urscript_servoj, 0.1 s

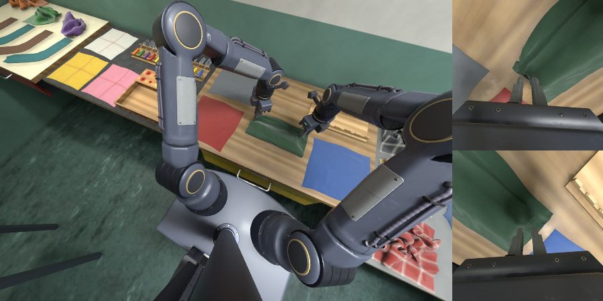R joints -26 43 -15 92 -12 51 -28, 495 -101 873, 0 0 -100, 77 -64 0, 15. L joints 1 41 19 95 -39 58 -8, 488 126 871, 0 0 -100, -74 -67 0, 15. Torso joints 473. Base. Head 30 66. Camera 24 30 1463, 35 20 -92, 50 -87 0
servoj([-0.4495, 0.7455, -0.2618, 1.6142, -0.2105, 0.8955, -0.4890]) # right
rq_move(220) # right
servoj([0.0154, 0.7189, 0.3372, 1.6589, -0.6812, 1.0099, -0.1449]) # left
rq_move(221) # left
set_torso([0.473])
set_base([0.000, 0.000, 0.0000])
set_head([0.5187, 1.1540])

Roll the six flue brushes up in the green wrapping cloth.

servoj([-0.4307, 0.7246, -0.2287, 1.6283, -0.2417, 0.9038, -0.5990]) # right
servoj([0.0480, 0.7125, 0.3911, 1.6703, -0.7101, 1.0314, -0.2452]) # left
set_base([0.000, 0.000, 0.0001])
